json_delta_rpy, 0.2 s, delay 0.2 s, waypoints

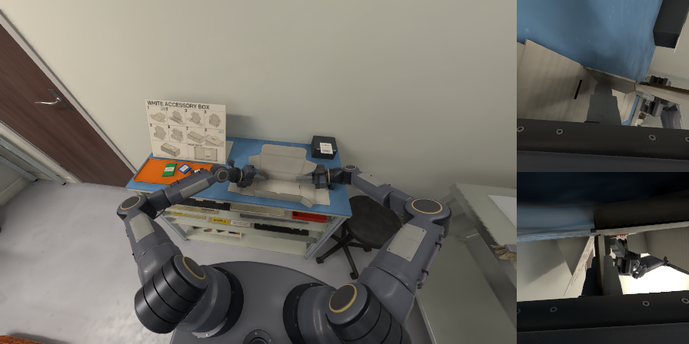R 580 -112 42, 2 96 -27, -100 2 0, 2. L 559 64 28, 38 -76 -52, 23 -47 85, 0. Base. Head 8 50. Camera 49 10 702, 63 9 -77, 14 -99 0

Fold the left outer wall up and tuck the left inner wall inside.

{"right": {"position": {"x": -1.1, "y": -0.2, "z": -4.2}, "rotation": {"roll": -0.3, "pitch": -0.2, "yaw": -0.1}}, "left": {"position": {"x": -29.5, "y": 66.5, "z": 12.0}, "rotation": {"roll": 11.8, "pitch": 5.6, "yaw": -7.0}}, "base": {"forward": 0.0, "left": 0.1, "turn_left": 0.0}}
